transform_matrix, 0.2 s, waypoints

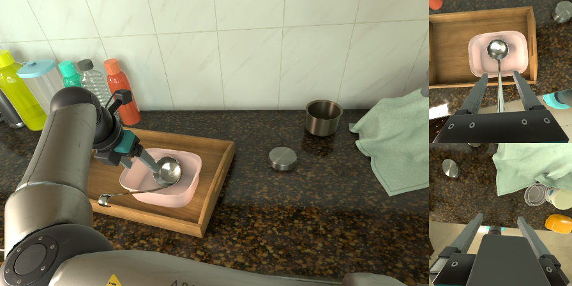R 462 -26 314, 0 0 -100, 0 -100 0, 80. L 381 578 179, 37 -6 -93, -14 -99 0, 58. Camera -19 311 609, 73 17 -66, 14 -99 -10
right matrix: 1.000 -0.002 0.000 0.462 -0.002 -1.000 0.000 -0.026 0.000 0.000 -1.000 0.314; gripper: 0.080
left matrix: 0.918 -0.144 0.370 0.381 -0.133 -0.990 -0.056 0.578 0.374 0.002 -0.927 0.179; gripper: 0.058

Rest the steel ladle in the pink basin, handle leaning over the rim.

left matrix: 0.918 -0.144 0.370 0.375 -0.133 -0.990 -0.056 0.567 0.374 0.002 -0.927 0.222; gripper: 0.075
